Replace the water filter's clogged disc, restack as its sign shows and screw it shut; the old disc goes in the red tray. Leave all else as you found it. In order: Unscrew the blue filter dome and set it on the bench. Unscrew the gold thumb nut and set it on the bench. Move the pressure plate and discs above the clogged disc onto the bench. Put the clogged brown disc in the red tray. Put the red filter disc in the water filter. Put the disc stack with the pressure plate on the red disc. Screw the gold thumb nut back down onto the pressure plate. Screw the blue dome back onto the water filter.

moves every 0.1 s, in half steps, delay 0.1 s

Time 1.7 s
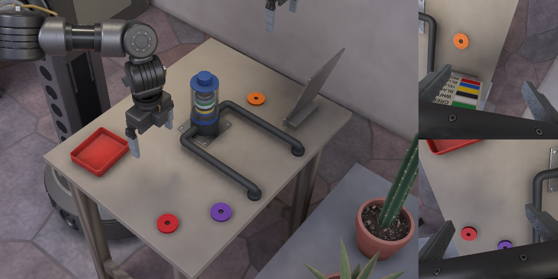C547 R461742468500600500562500579110e401660466 L548719563500600500562500579110e517645618

hold
R500494500 L500494500
R500482500e500482500 L500482500e500482500
R500464500e500464500 L500464500e500464500
R498452501e500454500 L498450501e500454500
R498446501e499452503 L498446501e496452498
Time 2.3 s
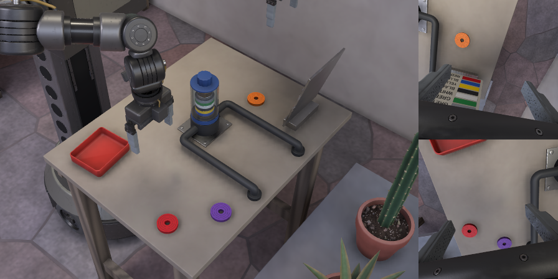C547 R461736468500600500562500579110e401654466 L548712563500600500562500579110e516639618

R500450500e499454503 L500452500e497454499
R500456500e500456500 L500458500e500456500
R500460500e502460499 L500460500e503458501
R500466500e501462497 L500466500e506462501
R500482500e501476497 L500482500e504476502
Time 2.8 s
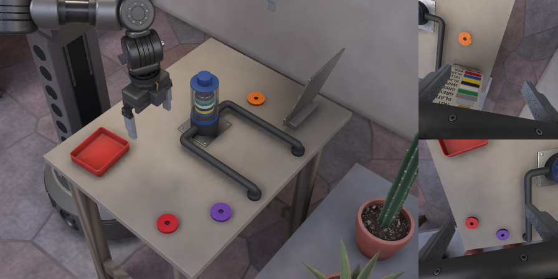C547 R461724468500600500562500579110e401642466 L548701563500600500562500579110e516627618

hold
hold
hold
hold
hold
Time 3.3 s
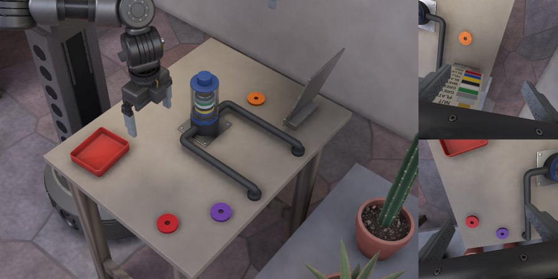C547 R461724468500600500562500579110e401641466 L548701562500600500562500579110e516626618

B494500500
B480500500
B466500500
B459500500
B462500500
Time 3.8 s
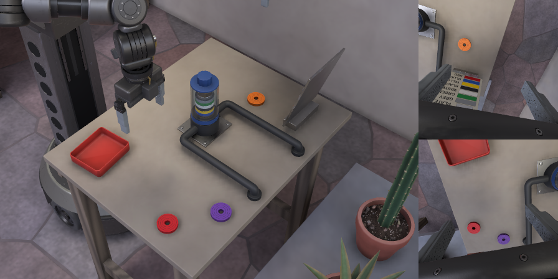C547 R452724475499600501562500579110e391641473 L539701570499600500562500579110e507626626

B475500500
hold
hold
hold
hold
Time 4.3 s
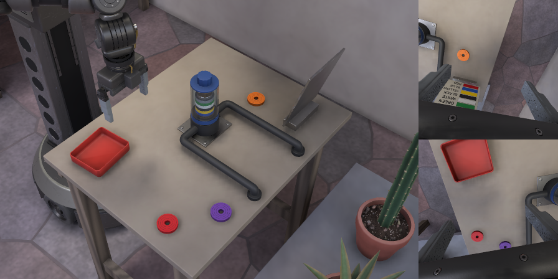C547 R448725478499600501562500579110e386641477 L534702573499600500562500579110e502626630

hold
hold
hold
hold
hold
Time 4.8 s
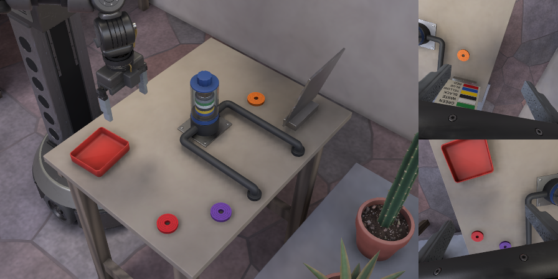C547 R447724479500600500562500579110e386641477 L533701574500600500562500579110e502626630

hold
R509496513500500500460
R525498522500502500460
R548502535500504500460
R565502545500506500468
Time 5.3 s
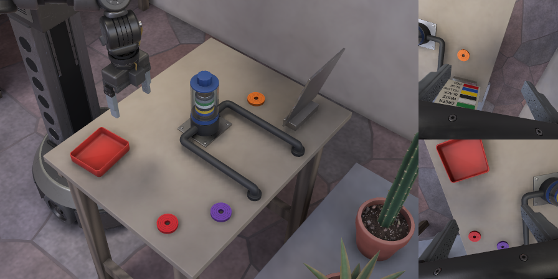C547 R452723484500600500563500578083e392641480 L533700574500600500562500579110e502626630

R574498556500506500500
R578498561500508500500e574500551
R579498562499508498500
R580498561499508498500
R580500561500508500500
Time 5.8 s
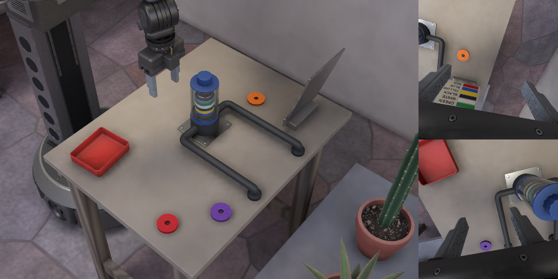C547 R473723499500600500568500573066e412643494 L533700574500600500562500579110e502626630

R579500560500508500500
R573498557499508498500
R564498551499506498500
R550498538
R533500524502502499500
